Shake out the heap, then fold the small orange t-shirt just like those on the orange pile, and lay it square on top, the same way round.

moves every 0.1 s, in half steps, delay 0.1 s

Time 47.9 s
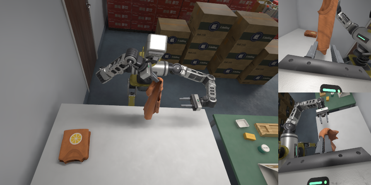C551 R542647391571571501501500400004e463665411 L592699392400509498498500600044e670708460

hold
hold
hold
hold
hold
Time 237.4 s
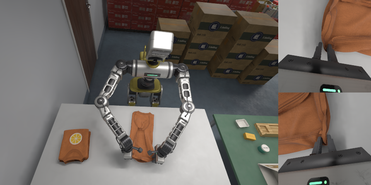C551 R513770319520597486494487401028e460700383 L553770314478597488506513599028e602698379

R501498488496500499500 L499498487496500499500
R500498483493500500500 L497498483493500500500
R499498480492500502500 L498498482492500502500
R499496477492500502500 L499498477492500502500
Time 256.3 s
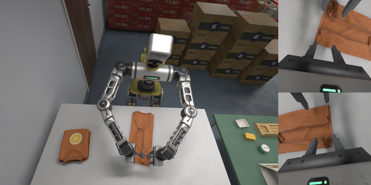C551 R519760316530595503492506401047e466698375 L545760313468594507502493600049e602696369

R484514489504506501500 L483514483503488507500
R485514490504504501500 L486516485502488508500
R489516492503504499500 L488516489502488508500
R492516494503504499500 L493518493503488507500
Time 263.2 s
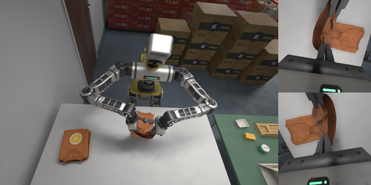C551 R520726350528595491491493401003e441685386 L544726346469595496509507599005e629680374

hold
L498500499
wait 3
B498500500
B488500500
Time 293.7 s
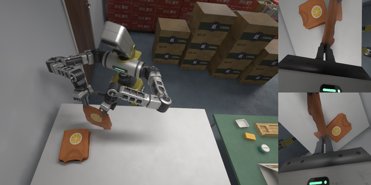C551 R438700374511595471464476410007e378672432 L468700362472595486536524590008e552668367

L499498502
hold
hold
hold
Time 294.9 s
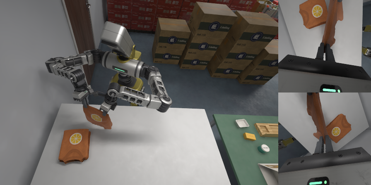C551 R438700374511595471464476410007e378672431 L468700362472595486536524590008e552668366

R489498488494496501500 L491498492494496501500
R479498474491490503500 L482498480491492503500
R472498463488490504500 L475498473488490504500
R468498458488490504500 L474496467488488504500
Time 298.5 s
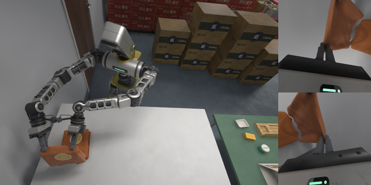C551 R402699306526563427507424436007e393682416 L434699310489563424494576564007e510668373

hold
hold
hold
hold
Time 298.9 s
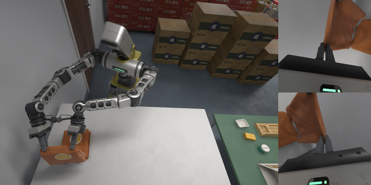C551 R402699306526563427507424436007e393682416 L435699310489563424494576564007e510668373

hold
hold
hold
R500502500 L500502500
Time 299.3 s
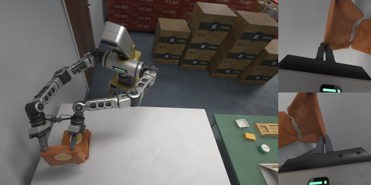C551 R402699306526563427507424436007e393682416 L435699310489563424494576564007e510668373

R499508494498500499500 L501508496497500501500
R501518488497500498500 L501518488
R502526487496500499500 L503526485497500501500
R502530487 L502528487496500499500
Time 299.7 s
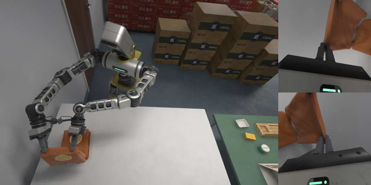C551 R402702305527562426506423437007e394683416 L435702308488562423494577563007e510669373

R500528490496502499500 L502528490
R500528493 L499528494497500501500
R498528499497500501500 L500528500497500501500
R499528504497500501500e487514508 L500528507497500501500
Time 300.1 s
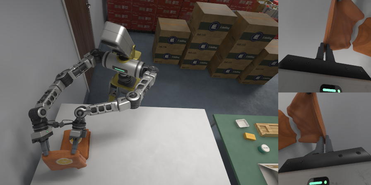C551 R403708303526560425506421439007e395687415 L435708306488560421494579561007e510672373

R498526510 L500526510497500501500
R499522516498500499500 L500524514497500501500
R497520522498500499500 L498520520
R497518525497500501500 L497518525498500499500
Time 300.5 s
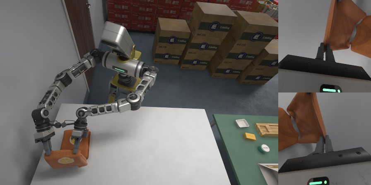C551 R402714305527559424505420440007e391690418 L435714309488559420494580560007e511675372

R497516532497500501500 L497516532
R497516539 L495516538498500499500e502494501
R495514543498498499500 L496514544e497496501
R496512544498498499500 L495512545498500499500e494500501
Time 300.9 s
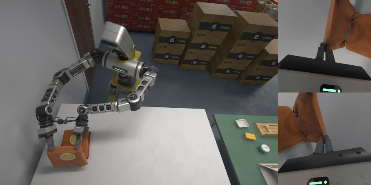C551 R402717313526558423505419441007e384694426 L434717316488558419494581559007e511676372

R495510543497500501500 L496510544
R496510541 L496510541497500501500
R498508535498500499500 L496508534
R499504526 L496506527
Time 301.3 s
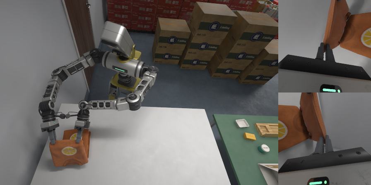C551 R401719322526557422506418442007e377697435 L433719325488557418494582557007e511676372

R498500513 L500502514498500499500
R499500504
hold
hold
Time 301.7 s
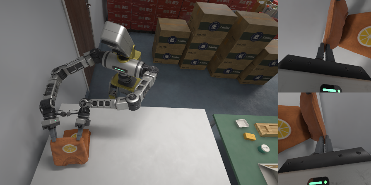C551 R400720325527556422505418443007e375698438 L433720328489556418495582557007e510676372

R500500500
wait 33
R498506510 L498504510
R497512522497500501500 L497510522
R497516529 L496516531
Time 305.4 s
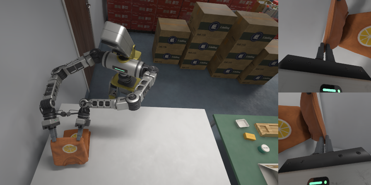C551 R400720325527556422505418443007e375698439 L433720328489556418494582557007e510676372

R497518532 L497520532
R495522535 L498522535498498499500
R497524537498498499500 L497522537
R497526537 L494524537
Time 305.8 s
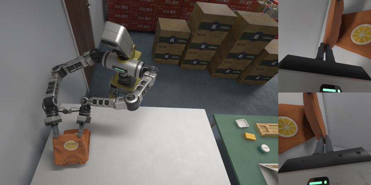C551 R399724332527556421505418444007e372700446 L432724335489556418494582556007e508678373

R496526534 L496524534
R497524529499500502500 L498524530499500502500e487504505
R497526529e489498529 L497526529e488508506
R497528529498500499500 L497526529498500499500
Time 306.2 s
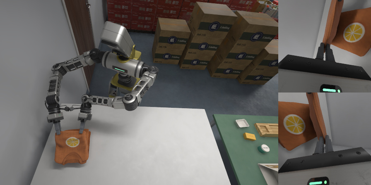C551 R399730339527555421506417445007e369702454 L431729343489555417494583556007e505681374

R496526527 L498528528
R498528528 L499528526
R499530526 L499530526
R498530523497500501500 L496530527
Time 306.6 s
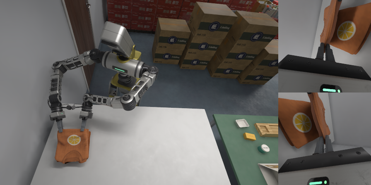C551 R398736346527554420505416445007e368702460 L430735349489554417494583555007e503684376

R497530522 L496530524497500501500
R497530522 L498530520
R498532520 L500530522
R498534520498500499500 L498532520498500499500
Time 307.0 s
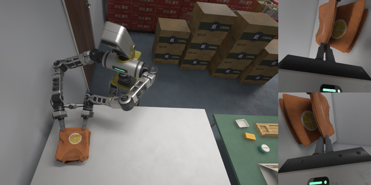C551 R397742351527553420505416446007e367703465 L429742354489553416494584554007e500689378

R498532520 L499532519
R497530518 L499530516
R498528513499500502500 L498528513497500501500
R499526509 L499526512e490510510
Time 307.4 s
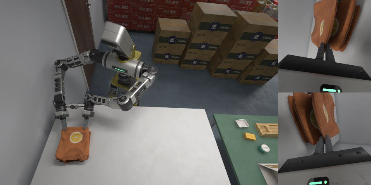C551 R397749355528552419505415447007e367704468 L429749358489553416495584553007e498693381

R500524507 L499522509500500500500
R499518504 L499518504
R501516503 L501516503
hold
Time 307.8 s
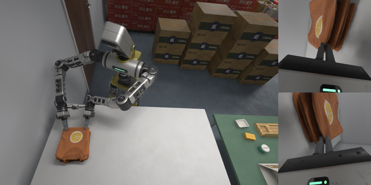C551 R397754356527552419506415448007e367706469 L429754360490552415495585553007e496696382

R500502500 L500502500
hold
hold
R501502503 L501504503
R499504504 L501506503
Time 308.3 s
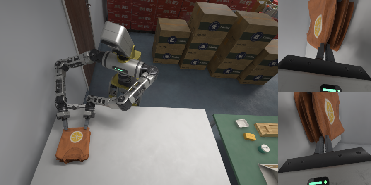C551 R397755357527552419506415447007e368706469 L429755360489552415495585553007e496696383

R499506504 L499508504
R499504504500500500505 L501506503500500500505
R499502502
R498498499501500498506 L501500498500500500505
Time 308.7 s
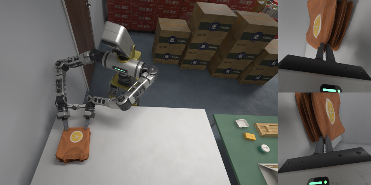C551 R397756357527552419506415448011e368706469 L429756361489552415495585553013e496697383

R501494496 L501496496
R501492496500500500509 L501492496500500500509
R501492496 L501492496
R499494497 L499494497
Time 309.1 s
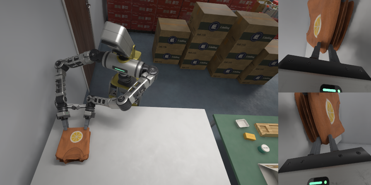C551 R397755357527552419505415447026e367706469 L429755360489552415495585553027e496697383

R501496503 L498496503
R499498512 L499498512502500501500
R498500523503500499500 L498500523
R497500529 L498500528503500499500
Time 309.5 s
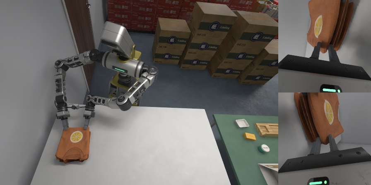C551 R397754358527552419505415447026e367705470 L429754361489552416494585553027e496696383

R497500532503500499500 L494498533
R497500532 L496498531503500499500
R497500525502500501500 L497500525
R499498516504500501503 L500500517503500502503
